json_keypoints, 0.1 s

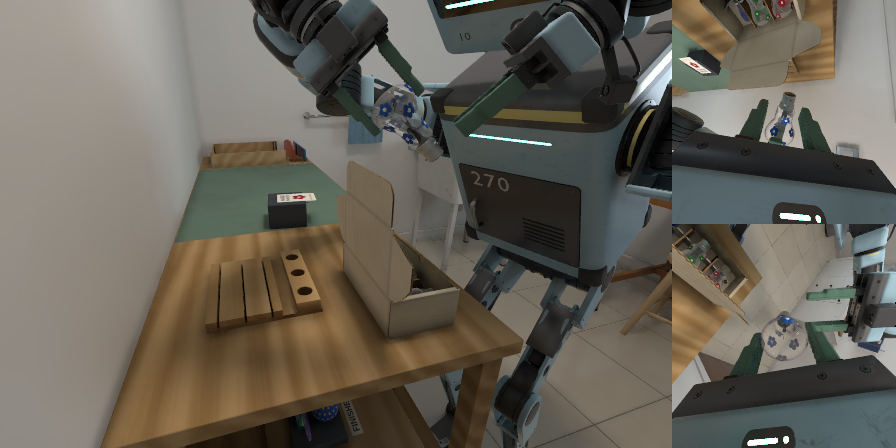R 513 44 356, -45 54 -71, -58 43 69, 59. L 450 108 340, 46 -54 -70, 77 64 1, 44. Base. Camera 809 366 375, -51 -77 -38, -84 55 0
{"right": {"points": [567.0, -20.2, 441.2, 535.6, 27.1, 328.4, 490.0, 61.0, 382.7]}, "left": {"points": [395.3, 173.4, 424.1, 474.7, 128.7, 339.7, 425.7, 87.8, 339.4]}, "base": [0.0, 0.0, 0.000]}

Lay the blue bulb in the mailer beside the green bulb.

{"right": {"points": [563.9, -14.9, 438.7, 531.2, 34.1, 327.5, 487.0, 65.8, 380.3]}, "left": {"points": [395.0, 172.9, 423.9, 474.5, 128.4, 339.5, 425.6, 87.5, 339.1]}}
